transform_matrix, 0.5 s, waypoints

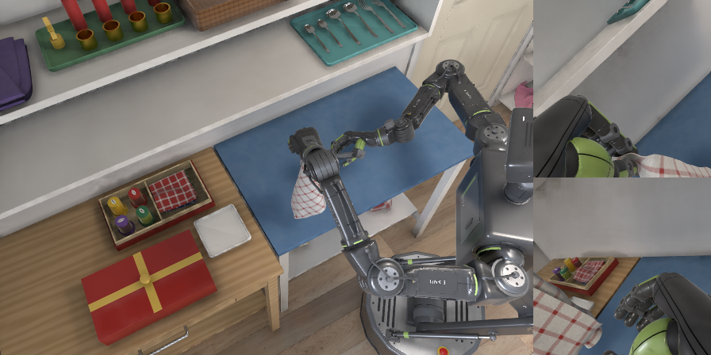R 482 -161 1014, 48 75 -46, 84 -54 0, 35, tips 15 22 124, 21 72 125, 4 72 126, -12 72 122, -28 75 109. L 574 -47 1191, 14 -28 -95, -42 85 -32, 0, tips 15 -37 126, 23 -49 125, 4 -48 126, -12 -47 122, -28 -49 109. Base. Camera 488 698 2206, 15 -52 -84, -97 -22 -4
right matrix: 0.252 0.840 0.480 0.482 0.387 -0.542 0.746 -0.161 0.887 -0.002 -0.462 1.014; gripper: 0.035; thumb: 0.015 0.022 0.124; index: 0.021 0.072 0.125; middle: 0.004 0.072 0.126; ring: -0.012 0.072 0.122; little: -0.028 0.075 0.109
left matrix: -0.899 -0.415 0.138 0.574 -0.437 0.853 -0.285 -0.047 0.001 -0.316 -0.949 1.191; gripper: 0.000; thumb: 0.015 -0.037 0.126; index: 0.023 -0.049 0.125; middle: 0.004 -0.048 0.126; ring: -0.012 -0.047 0.122; little: -0.028 -0.049 0.109
base: 0.000 0.000 0.000

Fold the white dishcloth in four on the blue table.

right matrix: 0.199 0.892 0.405 0.477 0.396 -0.451 0.800 -0.154 0.896 0.001 -0.443 1.015; gripper: 0.036; thumb: 0.015 0.021 0.124; index: 0.020 0.072 0.126; middle: 0.004 0.073 0.126; ring: -0.012 0.073 0.122
left matrix: -0.972 -0.226 0.066 0.563 -0.236 0.929 -0.284 -0.045 0.003 -0.292 -0.956 1.191; thumb: 0.016 -0.054 0.120; index: 0.021 -0.040 0.122; middle: 0.005 -0.044 0.123; little: -0.027 -0.049 0.110
